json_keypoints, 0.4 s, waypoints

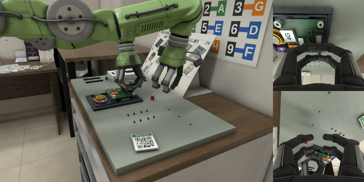R 591 -210 965, -11 16 -98, -84 -55 0, 21, tips 18 -19 130, 18 18 130, -18 19 131, -18 -19 131. L 526 -69 921, 2 -24 -97, 100 4 2, 0, tips 19 5 127, 18 -6 126, -18 -5 131, -18 6 131. Base. Camera 272 -703 1184, 37 85 -36, 92 -40 1
{"right": {"points": [603.8, -229.4, 1082.5, 608.0, -198.7, 964.8, 573.6, -221.3, 964.9], "thumb": [18.4, -18.7, 130.3], "index": [18.4, 18.4, 130.4], "middle": [-18.4, 19.0, 130.8], "ring": [-18.4, -18.6, 130.6]}, "left": {"points": [523.4, -40.4, 1037.2, 536.3, -68.3, 920.7, 516.3, -69.1, 920.4], "thumb": [18.7, 4.9, 126.7], "index": [18.4, -6.1, 126.4], "middle": [-18.4, -5.5, 131.1], "ring": [-18.4, 5.6, 131.3]}, "base": [0.0, 0.0, 0.000]}

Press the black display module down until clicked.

{"right": {"points": [606.5, -229.9, 1081.5, 610.4, -199.4, 963.8, 576.4, -221.8, 963.9], "thumb": [18.4, -19.1, 130.5], "index": [18.4, 18.1, 130.3], "middle": [-18.4, 19.1, 130.7], "ring": [-18.4, -18.7, 130.6]}, "left": {"points": [529.9, -30.7, 1048.5, 540.1, -60.0, 932.1, 520.1, -60.0, 932.1], "thumb": [18.8, 1.2, 126.7], "index": [18.4, 1.7, 124.6], "middle": [-18.4, 5.4, 123.8], "ring": [-18.4, -5.4, 123.8]}, "base": [0.0, -0.2, 0.000]}
